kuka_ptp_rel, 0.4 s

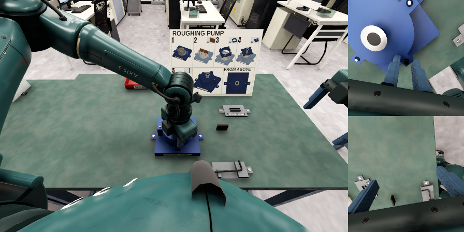R joints 128 68 -123 111 -77 88 -61, 407 -338 195, 0 0 -100, -99 -17 0, 110. L joints 108 19 -118 115 -82 64 44, 354 44 79, -1 0 -100, -72 -70 1, 22. Torso joints 421. Base. Head 10 49. Camera 106 13 486, 65 11 -75, 17 -99 0

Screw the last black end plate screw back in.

R: GRIP(110.0)
L: PTP_REL {A1 1.51, A2 -1.00, A3 -1.59, A4 -0.13, A5 1.25, A6 -1.57, A7 48.36}
